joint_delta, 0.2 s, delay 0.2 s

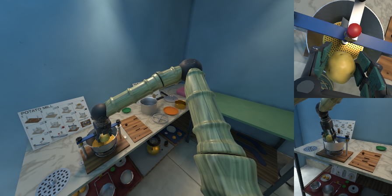R joints 124 34 59 124 87 61 77, 660 -43 187, 35 6 -93, 18 -98 0, 60. Torso joints 575. Camera 129 -48 675, 77 -46 -45, -51 -86 0

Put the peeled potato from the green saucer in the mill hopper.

R451485480480444476515495
